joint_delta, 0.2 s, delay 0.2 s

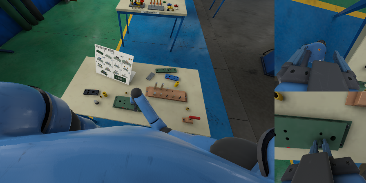R joints -44 8 96 0 -104 28, 372 63 52, 0 0 -100, 27 -96 0, 18. L joints 99 -4 115 0 -111 -8, 29 531 78, 0 0 -100, 100 2 0, 94. Torso joints 784. Base. Camera 94 11 831, 46 8 -88, 16 -99 0

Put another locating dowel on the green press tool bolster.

R505506552500442495512 B500500500
